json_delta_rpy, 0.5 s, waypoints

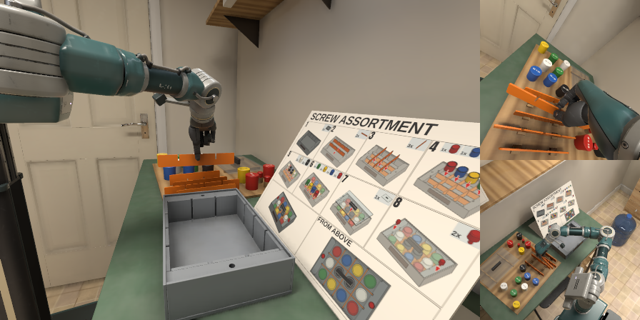R 458 -216 1002, 2 5 -100, 26 96 6, 0, tips 15 41 124, 16 55 126, 6 44 69, -10 40 62, -21 39 55. Base. Camera 284 -881 1162, 42 88 -25, 91 -42 3

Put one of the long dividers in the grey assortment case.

{"arm": {"position": {"x": -21.6, "y": -72.2, "z": 2.1}, "rotation": {"roll": -0.4, "pitch": -0.5, "yaw": -22.5}, "thumb": {"thumb_x": 1.0, "thumb_y": 9.0, "thumb_z": -3.0}, "index": {"index_x": 2.0, "index_y": -8.8, "index_z": -3.4}, "middle": {"middle_x": 0.0, "middle_y": 0.1, "middle_z": -5.7}, "ring": {"ring_x": 0.0, "ring_y": 1.0, "ring_z": -3.6}, "little": {"little_x": -0.5, "little_y": 1.3, "little_z": -3.9}}, "base": {"forward": -0.2, "left": -0.2, "turn_left": 0.0}}
